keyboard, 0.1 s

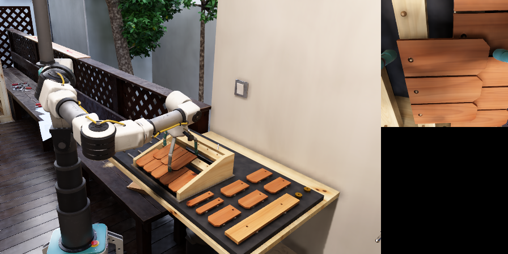R -37 649 1211, -1 94 34, -98 6 -19, 160, tips 0 -86 200, 75 43 199, -75 43 199. Base. Camera 764, 1 39 92, 100 -3 0

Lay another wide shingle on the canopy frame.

> x2
